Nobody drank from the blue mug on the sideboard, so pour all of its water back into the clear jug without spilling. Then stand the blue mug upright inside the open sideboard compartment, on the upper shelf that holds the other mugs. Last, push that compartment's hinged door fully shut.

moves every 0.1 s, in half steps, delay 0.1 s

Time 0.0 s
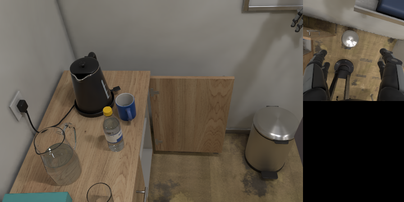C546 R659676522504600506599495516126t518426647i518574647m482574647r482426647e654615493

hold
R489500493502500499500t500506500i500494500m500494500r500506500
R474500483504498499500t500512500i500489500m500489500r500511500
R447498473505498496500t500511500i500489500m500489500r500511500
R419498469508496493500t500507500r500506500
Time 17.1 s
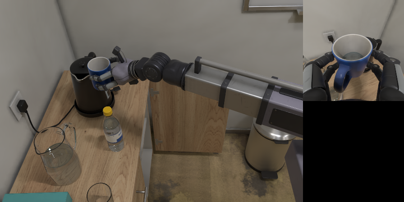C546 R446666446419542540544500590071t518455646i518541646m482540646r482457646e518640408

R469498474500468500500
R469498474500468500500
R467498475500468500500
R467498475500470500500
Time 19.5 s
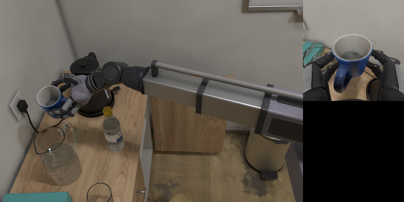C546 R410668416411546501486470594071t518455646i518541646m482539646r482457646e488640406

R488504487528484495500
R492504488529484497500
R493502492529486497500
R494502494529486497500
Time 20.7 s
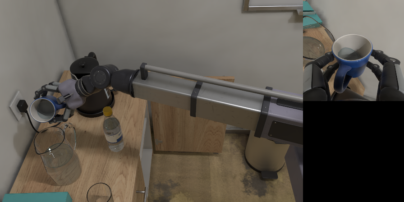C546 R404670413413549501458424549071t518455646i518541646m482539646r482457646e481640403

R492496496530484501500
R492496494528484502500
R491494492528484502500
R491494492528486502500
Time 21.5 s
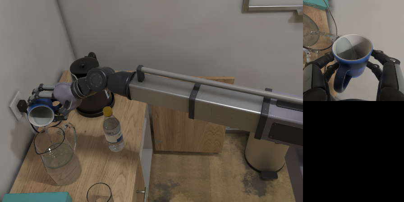C546 R400668411411546501454411502071t518455646i518541646m482539646r482457646e479640401

R496490489529486506500
R498488488529486506500
R498488488529486506500
R499490484529488506500
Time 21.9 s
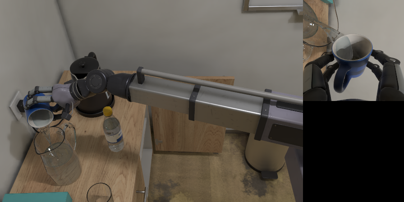C546 R399666408409542501459411478071t519455646i518541646m482539646r482457646e479640399

R499490484531488505500
R501490483528488504500
R502492485528488504500
R502492485526488502500
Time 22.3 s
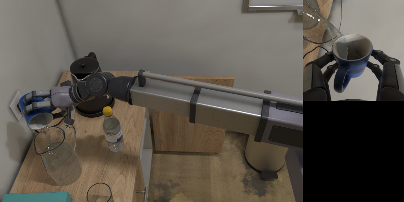C546 R399664405408539501465417456071t519455646i518541646m482539646r482457646e480640396

R502494487524490503500
R503494489520492502500
R501496491517494501500
R502498493513494502500
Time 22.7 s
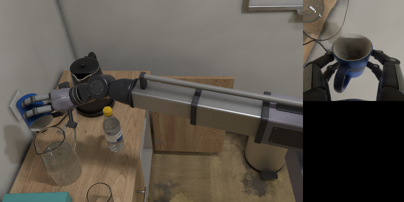C546 R400663402407537501470425441071t519455646i518541646m482539646r482457646e481640394

R501498496511496501500
R501498497508498500500
R501496496506498500500
R501498497504498501500
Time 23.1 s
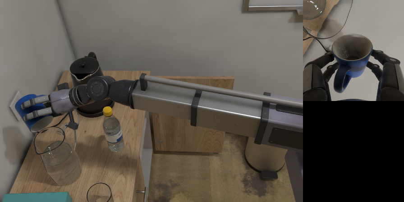C546 R400663401407536501472430435071t519455646i518541646m482539646r482457646e481640393

hold
R500500500
hold
hold
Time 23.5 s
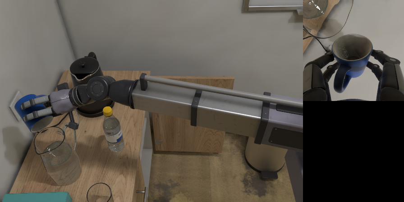C546 R400662401407536501472431433071t519455646i518541646m482539646r482457646e481640392

hold
hold
hold
R499502504489504499500
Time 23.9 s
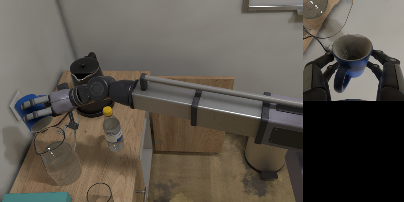C546 R400662401407536501472431433071t519455646i518541646m482539646r482457646e481640392

R499504511479508498500
R500506521464514499500
R500510527451520497500
R501516531441524493500
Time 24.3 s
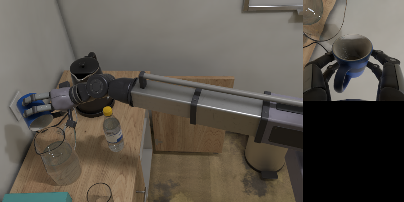C546 R400663404408538501466419451071t519455646i518541646m482539646r482457646e480640394

R503518530441528491500
R506520527439530492500
R512518524439530492500
R515516521439532494500
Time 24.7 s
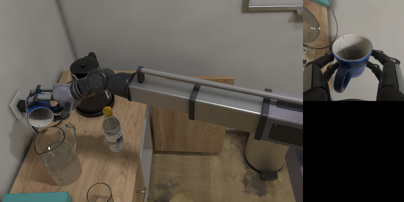C546 R400668410411545501455411498070t519455646i518541646m482539646r482457646e479640400

R517512515437534494500
R519506509439532498500
R520502504439532500500
R521500502440534502500
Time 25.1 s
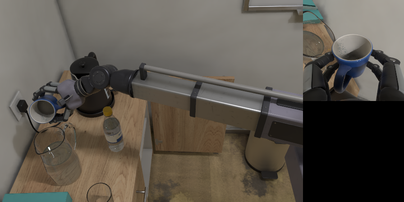C546 R404670413413548501458423548070t519455646i518541646m482539646r482457646e481640403

R528498504444532503500
R554494525455526504500
R580492548468518506500
R597490562477514505500
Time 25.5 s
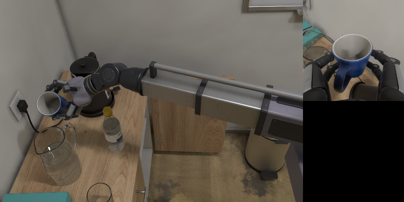C546 R413669417412548501472446580070t519455646i518541646m482539646r482457646e487640405

R598490564481512506500
R596492564483510505500
R596492564483510505500
R598490566481510506500
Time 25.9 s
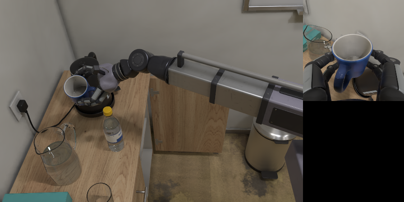C546 R433667431410544502481458589070t518455646i518541646m482539646r482457646e507640415

R598490566481510506500
R598490566483510505500
R596492564483510505500
R595492562483508505500
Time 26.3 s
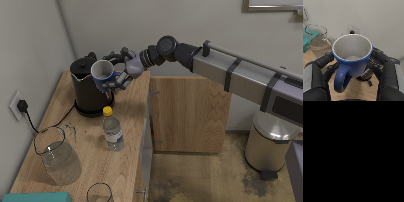C546 R453665445409541502489470595070t518455646i518541646m482539646r482457646e527640427

R596490564481508506500
R596490564481510506500
R596492564481510506500
R598492564481510506500
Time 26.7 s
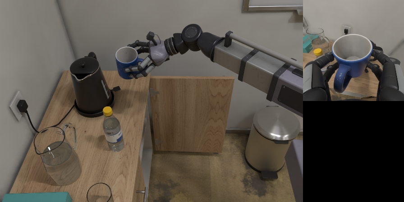C546 R473663459407538503496483599070t518455646i518541646m482539646r482457646e545640437

R593492563483508505500
R582492554485506505500
R566494544487506504500
R545496530490504503500
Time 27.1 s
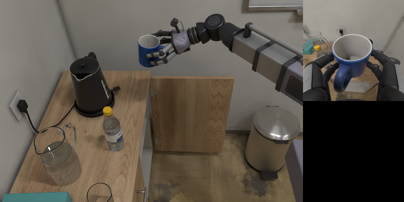C546 R492661472406535503502496600070t518455646i518541646m482539646r482457646e562640448

R529496520494504502500
R513498508
Rt500529495r500541488
R500500500500500500500
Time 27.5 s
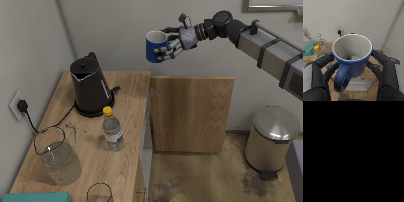C546 R497661475406534504504500600070t518455646i518541646m482539646r482457646e568640452

hold
hold
hold
hold
